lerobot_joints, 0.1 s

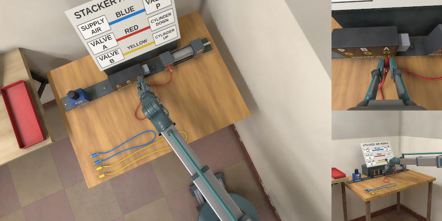R joints -12 82 178 181 -14 -37 20, 1007 164 62, 72 0 -70, 0 -100 0, 14. Torso joints 580. Base. Camera 693 171 1090, 14 -6 -99, -41 -91 0
{"j1.pos": -11.7, "j2.pos": 81.6, "j3.pos": 178.1, "j4.pos": 180.8, "j5.pos": -14.4, "j6.pos": -37.2, "j7.pos": 19.7, "grip.pos": 15, "t1.pos": 580.0, "forward.pos": 0.0, "left.pos": 0.0, "turn_left.pos": 0.0}

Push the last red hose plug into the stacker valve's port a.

{"j1.pos": -11.6, "j2.pos": 81.7, "j3.pos": 181.1, "j4.pos": 183.8, "j5.pos": -14.2, "j6.pos": -37.2, "j7.pos": 19.5, "grip.pos": 0, "t1.pos": 580.0, "forward.pos": -0.1, "left.pos": 0.0, "turn_left.pos": 0.0}
